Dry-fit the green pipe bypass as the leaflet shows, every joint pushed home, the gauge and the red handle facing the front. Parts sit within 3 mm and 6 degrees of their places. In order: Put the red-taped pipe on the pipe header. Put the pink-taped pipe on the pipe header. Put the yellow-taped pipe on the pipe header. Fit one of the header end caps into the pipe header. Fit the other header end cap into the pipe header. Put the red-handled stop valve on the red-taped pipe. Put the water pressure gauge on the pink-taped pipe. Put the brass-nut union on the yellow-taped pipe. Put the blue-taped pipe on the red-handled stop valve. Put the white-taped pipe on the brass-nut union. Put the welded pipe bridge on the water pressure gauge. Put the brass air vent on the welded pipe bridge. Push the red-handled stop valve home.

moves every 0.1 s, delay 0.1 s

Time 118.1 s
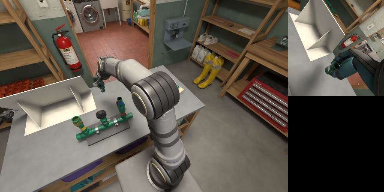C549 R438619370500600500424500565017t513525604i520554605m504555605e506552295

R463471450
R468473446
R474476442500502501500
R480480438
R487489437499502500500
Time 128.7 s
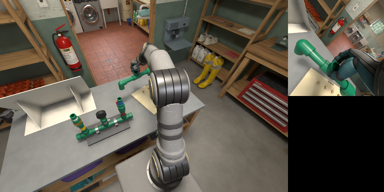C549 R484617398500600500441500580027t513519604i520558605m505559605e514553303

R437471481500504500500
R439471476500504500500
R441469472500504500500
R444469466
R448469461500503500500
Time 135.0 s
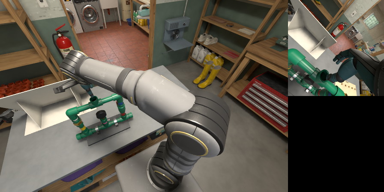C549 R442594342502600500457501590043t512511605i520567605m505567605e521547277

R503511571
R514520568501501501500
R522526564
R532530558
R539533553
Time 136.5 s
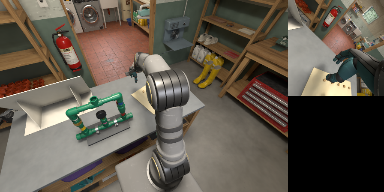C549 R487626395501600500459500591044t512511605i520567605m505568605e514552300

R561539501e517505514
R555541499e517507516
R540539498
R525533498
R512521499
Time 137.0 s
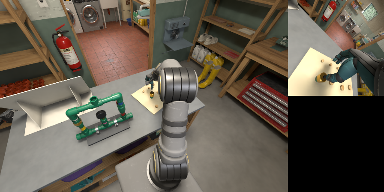C549 R511642396500600499461501592044t512511605i520567605m505568605e521554306

R505512499
hold
hold
hold
hold
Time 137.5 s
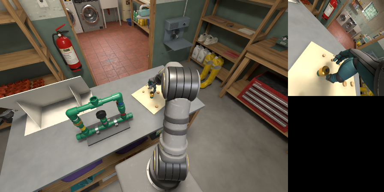C549 R514648395501600500461501592044t512511605i520567605m505568605e523556309

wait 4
R500507500501501501500
R499515500
R499523500
R499525501t500504500i500497500m500498500
R500524501t500506500i500495500m500495500
R500520500
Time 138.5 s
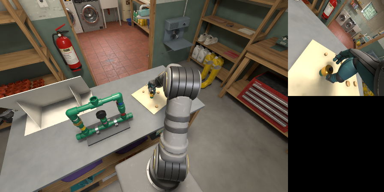C549 R513654395500600500462500592043t512511605i520566605m505567605e525558312

R500513500t500505500i500495500m500495500
R500507500t500504500i500495500m500495500
Rt500504500i500495500
Rt500504500i500495500m500495500
Rt501500500i499495500m500496500
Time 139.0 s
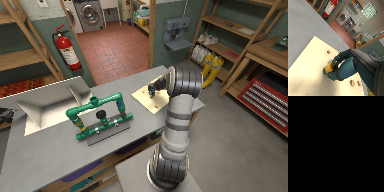C549 R513659395500600500462499592029t512518605i521559605m505560605e528560314

Rt500502500i499499500m501500500
Rt501509498i499497499m500498499
Rt501518496i499494498m500495498
R500495500t502521494i499491497m499492497
R500484500
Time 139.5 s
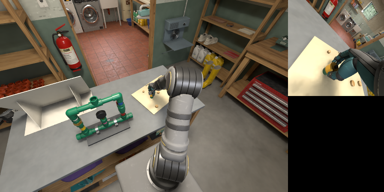C549 R513659395500600501462499592026t513519605i520558605m506559605e528560315

R494471501i499489497m499490497
R485458502
R472451504t501519495
R461450504500501500500
R452452503
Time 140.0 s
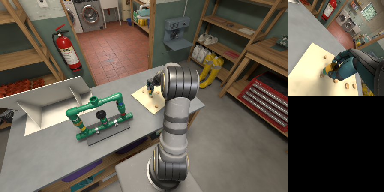C549 R509648396500600501461499592024t513520604i521557605m505558605e522556309

R448456501500502500500
R445457499500502500500
R444459497
R444459495500502500500
R444460492
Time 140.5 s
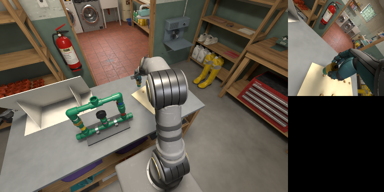C549 R489629396500600501463499593024t512520605i521557605m504558605e512552301

R445460489500502500500
R445460486
R447459483500502500500
R448459480
R450459477
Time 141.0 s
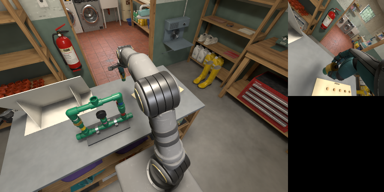C549 R466613391500600501465500594024t512520605i521557605m504558605e507552296

R452459473500501501500
R456458469500502501500
R459458464
R464459459500502500500
R469460454
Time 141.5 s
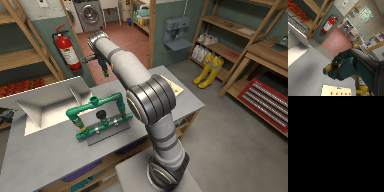C549 R446596380500600501467499595024t512520605i521557605m504558605e503551292

R477463449
R485466444499501500500
R495472440
R504479437499502500500
R513490438
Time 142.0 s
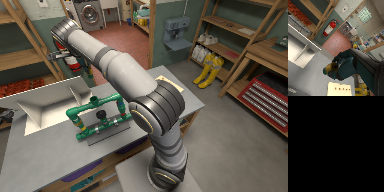C549 R437581358500600501469499595024t512520605i521557605m504558605e507549285

R520503441
R522514452500501499500
R518521468
R511520483
R505515494
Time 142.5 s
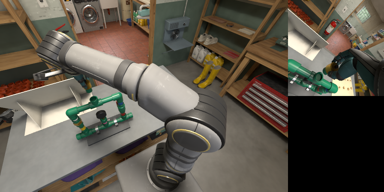C549 R443582336500600501471499596024t512520605i521557605m504558605e523547277

R502507498499500500500
hold
R501500501
hold
hold
hold
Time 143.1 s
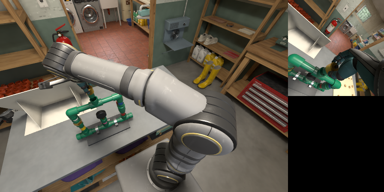C549 R444586334500600500471499596024t512520605i521557605m504558605e526547276

hold
hold
R501500502
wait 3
R500506501
R499512501500500499500
R499515501
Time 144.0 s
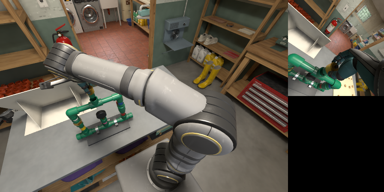C549 R444587334500600500471500596024t512520605i521557605m504558605e526547276

R500514501
R501513501
R501513501
R501513500t500519494m501491496
R500512500
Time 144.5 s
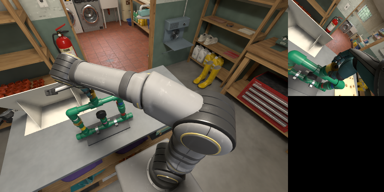C549 R444593334501600501471500596024t512520605i521557605m504558605e525547276

R500508500
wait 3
Rt501510498i499495499m500495499
R500502501t501500500i500500501m500499500
R500501501t500499500i500501500m500501500
Rt500499500i500502500m500502500
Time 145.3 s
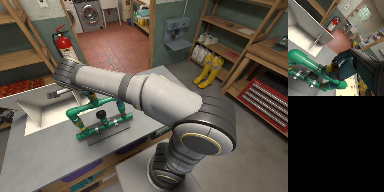C549 R444595334501600501471500596027t511518604i521557606m506559605e525547276

Rt500499500i500502499m500502500
R501497501t500498500i500503500m500503500
R501490501t501492500i500509500m500509500
R500480501t501497500i499504500m500503500
R496471497t501494500i499507500m500507500
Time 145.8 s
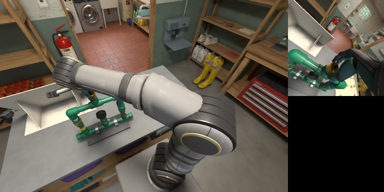C549 R444593334501600501471500596038t511514604i521563605m506565605e525547276

R490465492t501491500i499510500m500510500
R480465480t501490500i500511500
R473469469
R470478457
R472488450
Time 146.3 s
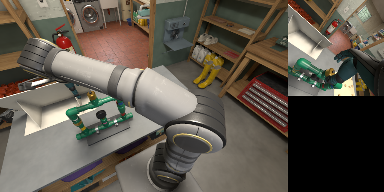C549 R438580327501600501471500596059t513504605i520575605m506576605e522547277

R478497446
R484502447
R490503457
R495503468
R498502481
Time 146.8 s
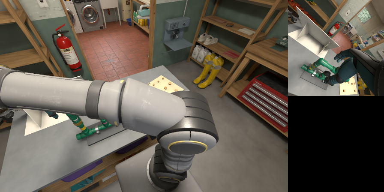C549 R430579306501600501471499596060t513503604i520575605m506576605e517547276

hold
hold
R500500500
hold
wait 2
R493499506498497501500t500502500i500498500m499498500
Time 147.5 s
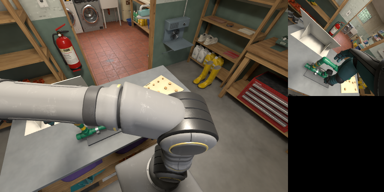C549 R429580302501600501471500596060t513503604i520575605m506576605e517547276

R484499511497493502500t500505500i499497500
R472499520494487503500t500502500i500498500
R464499528492483504500
R460499535491480505500
R462500541491479505500
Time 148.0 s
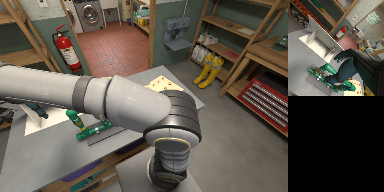C549 R420580308499600493458505590055t513506604i520573605m505574605e512547277

R468503546491478506500
R476506551490478506500e471510520
R488509555490479506500
R499511555490479506500
R512514553491479506500
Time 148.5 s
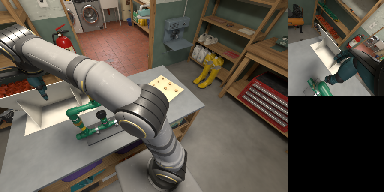C549 R409582327497598479432513572055t513506604i520573605m505574605e500551285

R523517550491479506500
R531519545491479506500
R536520540490478506500
R540521535490478506500
R543522531490478506500
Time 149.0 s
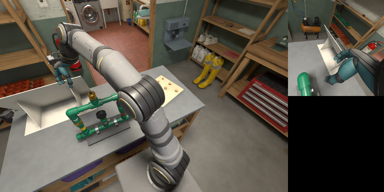C549 R419589345498593465413515546055t513505604i520573605m505574605e498554296

R545523527490479505500
R546524524490479505500
R546525521490478504500
R546526519490478505500
R547527516490478505500
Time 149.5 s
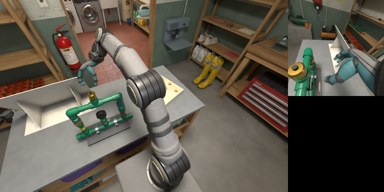C549 R437599355504588452402513515055t513505604i520573605m505574605e501559308

R546529513490479505500
R546530508490479504500
R545532505490479504500
R542534499491479504500
R537535495491480504500
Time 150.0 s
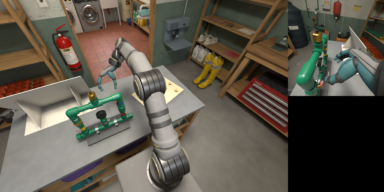C549 R456611359514581443402506484055t513505604i520573605m505574605e504566319

R528531491493484503500
R518524490495488502500
R510515492
R504508495
R502503498
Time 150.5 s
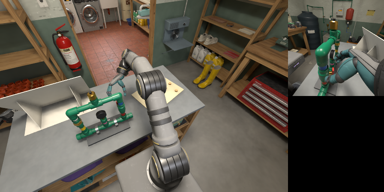C549 R466622355522577440406500465055t513505604i520573605m505574605e506570324

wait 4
R500499500
R500499499
hold
hold
hold
R502506495499499500500
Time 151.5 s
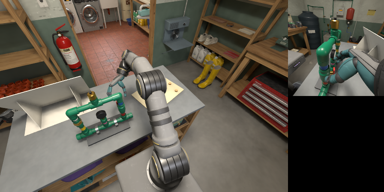C549 R466622355523577440406500465055t513505604i520573605m505574605e506570323

R504513490
R506518485
R507520484t500503500i500497500m500497500
R506518485t500505500i500494500m500495500
R505516488
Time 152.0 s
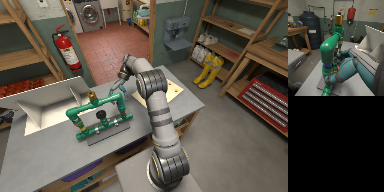C549 R468627351523576440407500464055t513506604i520573605m505574605e506568322

R503510492t500505500i500495500m501495500
R502506496t500504500i500495500m501495500
Rt500504500i500495500
Rt500504500i500495500m500495500
R501500500t500504500i500495500m500495500
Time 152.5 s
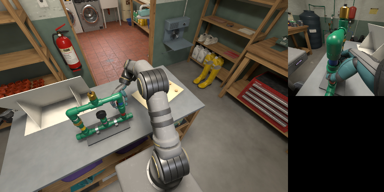C549 R469632348523576440407500464040t513512604i520564605m506566605e507567320

Rt500504500i499500500
Rt500501500i499499500m499500500
Rt500508498i499496499m499498499
Rt501515497i499492498m499494498
Rt501519496i499490498m500491498
